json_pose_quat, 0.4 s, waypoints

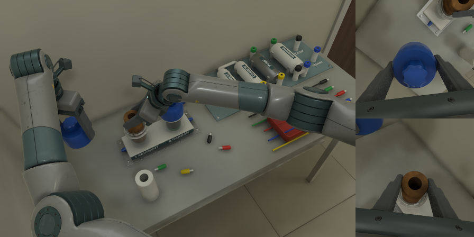R 754 336 166, 42 51 -75, 77 -64 0, 53. L 728 502 228, 0 0 -100, -57 -82 0, 84. Base. Camera 167 351 893, 57 -16 -80, -39 -92 -9
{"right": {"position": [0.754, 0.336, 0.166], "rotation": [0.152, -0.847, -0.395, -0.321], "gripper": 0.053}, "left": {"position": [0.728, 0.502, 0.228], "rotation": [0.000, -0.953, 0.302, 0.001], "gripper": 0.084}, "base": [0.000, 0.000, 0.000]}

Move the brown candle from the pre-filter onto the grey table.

{"right": {"position": [0.746, 0.326, 0.258], "rotation": [0.150, -0.847, -0.395, -0.323], "gripper": 0.043}, "left": {"position": [0.728, 0.502, 0.229], "rotation": [-0.001, -0.954, 0.301, 0.001], "gripper": 0.074}, "base": [0.000, 0.000, -0.001]}
